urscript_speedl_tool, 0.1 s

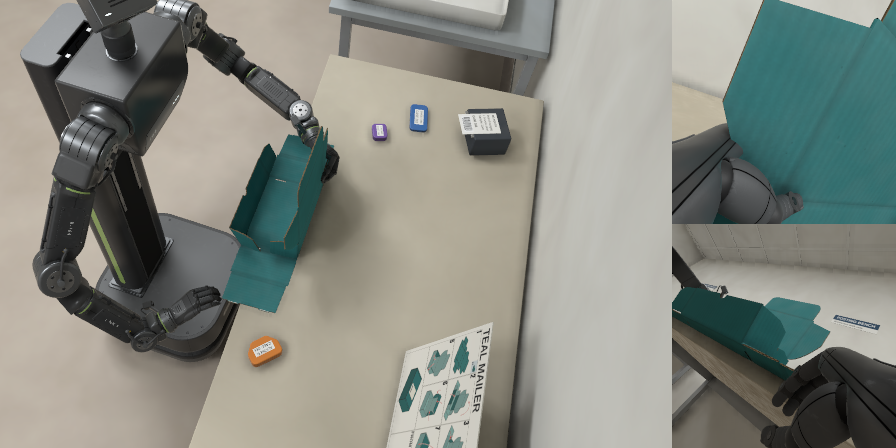R -231 1630 804, 76 47 44, 41 -88 23, 18, tips 12 24 105, 18 55 105, 3 55 105, -10 55 102, -23 57 92. L 48 1489 1097, -17 33 -93, -96 15 23, 0, tips 13 -31 103, 18 -41 105, 4 -40 103, -10 -38 102, -23 -39 91. Base. Camera 2373, 5 84 54, 100 -6 0

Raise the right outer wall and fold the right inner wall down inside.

speedl(in_tool([0.000, 0.000, 0.000, 0.00, 0.00, 0.00]), a=5) # right
rq_move(199) # right
set_thumb([0.000, 0.000, 0.000]) # right
set_index([0.000, 0.000, 0.000]) # right
set_middle([0.000, 0.000, 0.000]) # right
set_ring([0.000, 0.000, 0.000]) # right
set_little([0.000, 0.000, 0.000]) # right
speedl(in_tool([0.000, 0.000, 0.000, 0.00, 0.00, 0.00]), a=5) # left
rq_move(255) # left
set_thumb([0.000, 0.000, 0.000]) # left
set_index([0.000, 0.000, 0.000]) # left
set_middle([0.000, 0.000, 0.000]) # left
set_ring([0.000, 0.000, 0.000]) # left
set_little([0.000, 0.000, 0.000]) # left
set_base([0.000, 0.000, 0.00])
